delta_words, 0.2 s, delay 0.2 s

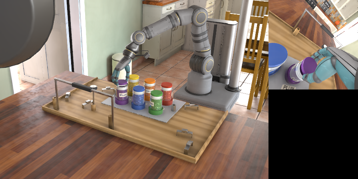R -49 579 1342, 1 100 0, -77 0 -63, 47, tips 13 12 105, 21 72 105, 5 71 105. Base. Camera 705, 1 42 91, 100 -2 0

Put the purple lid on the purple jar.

R right 1 down 7 away 2 tipaway 1 tipleft 1 close 15t501518497i499492499m500490498 B500500500
